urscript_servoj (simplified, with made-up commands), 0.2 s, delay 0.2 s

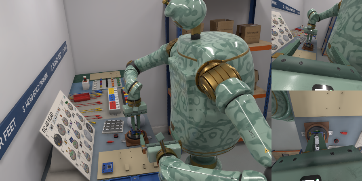R joints 64 43 -87 132 -155 110 131, 300 -144 94, 0 1 -100, 98 20 0, 14. L joints -21 60 -10 129 158 -60 93, 243 144 208, 2 -100 -1, -100 -2 0, 110. Torso joints 377. Base. Camera 380 923 718, -8 -92 -37, -99 11 -7
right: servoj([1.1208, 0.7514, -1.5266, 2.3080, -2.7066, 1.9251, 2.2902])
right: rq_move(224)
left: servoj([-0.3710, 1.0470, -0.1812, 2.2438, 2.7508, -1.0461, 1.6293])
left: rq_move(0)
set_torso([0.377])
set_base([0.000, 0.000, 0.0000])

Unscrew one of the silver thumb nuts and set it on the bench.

right: servoj([1.3234, 0.7417, -1.7470, 2.3104, -2.5616, 1.7392, 1.4861])
right: rq_move(233)
left: servoj([-0.3721, 1.0487, -0.1789, 2.2470, 2.7508, -1.0439, 1.6301])
set_torso([0.376])
